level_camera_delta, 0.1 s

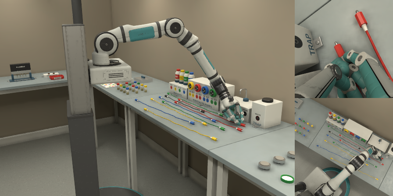R 479 563 1459, 37 77 -53, -44 64 63, 18, tips 0 30 93, 10 -2 148, -4 -8 130, 6 -11 111, -9 -2 147. Base. Camera 578, -1 27 96, 100 3 0

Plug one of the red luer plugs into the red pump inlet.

R499493500500500500505t500498506i495501499m496497493r504498492l506500497 B500500500
